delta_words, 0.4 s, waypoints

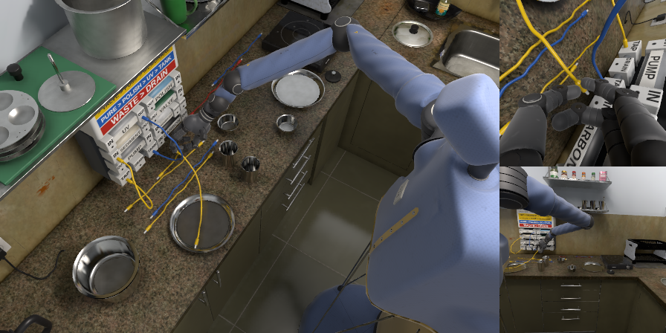R -286 1370 1001, -67 69 -29, -69 -72 -12, 0, tips 0 -15 170, 15 6 175, -15 -26 119. Base. Camera 1502, 0 83 55, 100 0 0

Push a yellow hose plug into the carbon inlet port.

R left 14 up 1 away 7 tipaway 0t500511494i500482490m500500500 B500500500
